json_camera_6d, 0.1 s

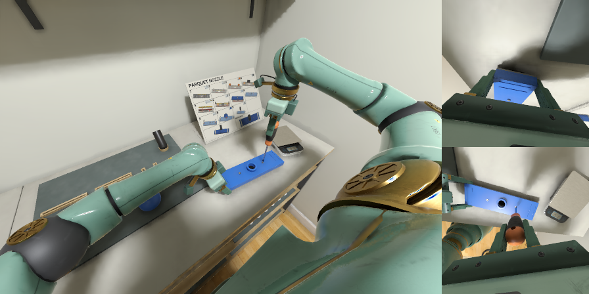R 174 -61 503, -1 71 71, 56 -58 59, 31. L 6 137 568, 38 50 77, -47 -61 63, 79. Base. Head -37 44. Camera 522, 0 -72 -70
{"right": {"position": [0.174, -0.061, 0.503], "rotation": [-0.830, -0.398, 0.390, 0.557, -0.584, 0.590], "gripper": 0.031}, "left": {"position": [0.006, 0.137, 0.568], "rotation": [-0.793, 0.609, -0.003, -0.472, -0.612, 0.634], "gripper": 0.079}, "base": [0.000, 0.000, 0.000], "head": [-0.642, 0.771]}

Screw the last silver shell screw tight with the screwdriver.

{"right": {"position": [0.174, -0.058, 0.506], "rotation": [-0.959, -0.207, 0.195, 0.284, -0.670, 0.685], "gripper": 0.022}, "left": {"position": [0.006, 0.138, 0.569], "rotation": [-0.794, 0.608, -0.006, -0.473, -0.611, 0.635], "gripper": 0.069}, "base": [0.000, 0.000, 0.000], "head": [-0.642, 0.771]}
